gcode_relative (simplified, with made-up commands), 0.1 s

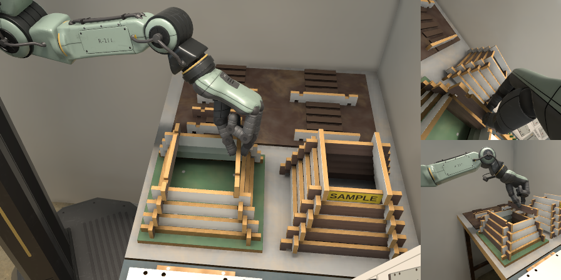R 400 -326 171, -14 -38 -91, 86 -51 8, 0, tips 19 45 149, 22 67 150, 8 54 76, -13 52 68. Base. Camera 160 -864 818, 22 65 -73, 94 -34 -2

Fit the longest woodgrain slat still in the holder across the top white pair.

G91 G1 X0.3 Y-0.5 Z-3.1 A0.5 B0.2 C-0.3 S0.0
